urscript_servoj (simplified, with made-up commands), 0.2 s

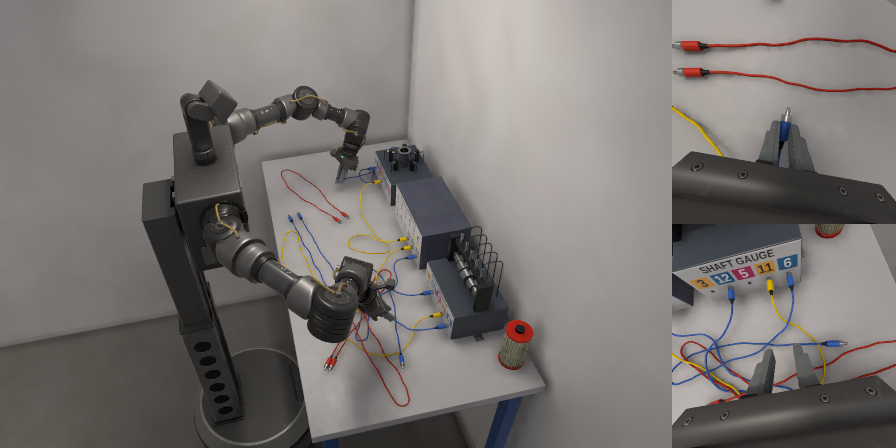R joints 95 61 -120 128 -49 -42 -35, 491 -360 122, 55 0 -84, 0 -100 0, 26. L joints 88 30 -126 53 -76 33 123, 533 409 62, -35 -7 -93, -21 98 0, 13. Torso joints 939. Base. Camera 145 -1315 1413, 15 72 -67, 97 -24 -4
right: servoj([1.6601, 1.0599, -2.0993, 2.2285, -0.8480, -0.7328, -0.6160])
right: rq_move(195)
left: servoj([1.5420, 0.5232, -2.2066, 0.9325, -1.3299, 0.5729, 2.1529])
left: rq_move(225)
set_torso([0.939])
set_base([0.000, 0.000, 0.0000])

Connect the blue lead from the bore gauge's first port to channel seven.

right: servoj([1.6608, 1.0710, -2.0987, 2.2347, -0.8484, -0.7318, -0.6230])
left: servoj([1.5957, 0.4948, -2.2343, 0.9969, -1.3537, 0.5503, 2.0502])
left: rq_move(255)
set_base([0.000, 0.000, -0.0003])
